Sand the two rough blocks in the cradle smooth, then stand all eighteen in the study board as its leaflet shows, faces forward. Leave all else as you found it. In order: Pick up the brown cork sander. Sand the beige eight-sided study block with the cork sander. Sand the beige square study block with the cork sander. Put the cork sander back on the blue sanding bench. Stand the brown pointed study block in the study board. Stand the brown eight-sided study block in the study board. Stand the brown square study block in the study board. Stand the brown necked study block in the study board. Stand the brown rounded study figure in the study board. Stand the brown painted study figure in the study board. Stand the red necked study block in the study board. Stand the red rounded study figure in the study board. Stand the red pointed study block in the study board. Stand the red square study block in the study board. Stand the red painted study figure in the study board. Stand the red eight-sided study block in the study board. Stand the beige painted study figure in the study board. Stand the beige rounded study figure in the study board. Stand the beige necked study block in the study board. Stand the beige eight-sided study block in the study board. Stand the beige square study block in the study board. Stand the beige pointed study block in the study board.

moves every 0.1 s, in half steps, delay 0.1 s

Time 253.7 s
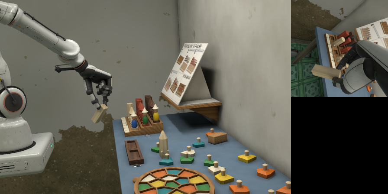C510 R441566639523596485554501584011t521544676i523589677m510564589r486561580l469559572e358455544

R453502571490474480500
R453504571492474480500
R455504569492474478500
R455504571492474478500
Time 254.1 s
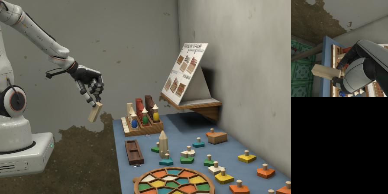C510 R431566655542589483537501593011t522544676i523589677m510564589r486561580l469559572e365454550

R455502569494474478500
R455502567496472476500
R457502567498472476500
R457502567498474476500
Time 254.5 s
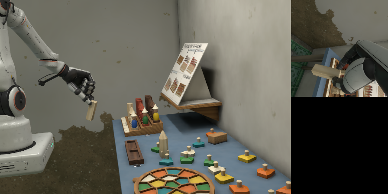C510 R421566673563577490515500599011t522544676i523589677m510564589r486561580l469559572e368454560

R457504565498474476500
R457502565500474476500
R459502562502474476500
R463502560502474476500
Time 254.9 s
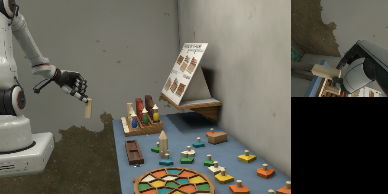C510 R413567687575566501498500600011t522544676i523589677m510564589r486561580l469559572e367455572

R471502548502480480500
R480502532502486486500
R490500516502492494500
hold
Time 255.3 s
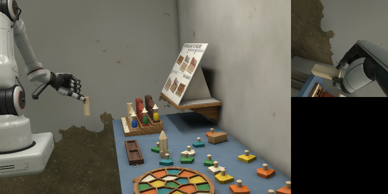C510 R408567696582557510488501599011t522544676i523589677m510564589r486561580l469559572e366457579

hold
hold
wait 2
R502498496
R504498496
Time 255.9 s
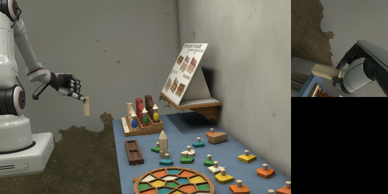C510 R408567696581557510487500599011t522544676i523589677m510564589r486561580l469559572e366457578

hold
hold
hold
B503500500
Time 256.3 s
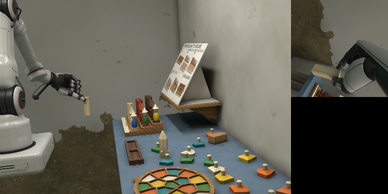C510 R409567695581557510487500599011t522544676i523589677m510564589r486561580l469559572e366457578

B513498500
B526496500
B540494500
B550493500
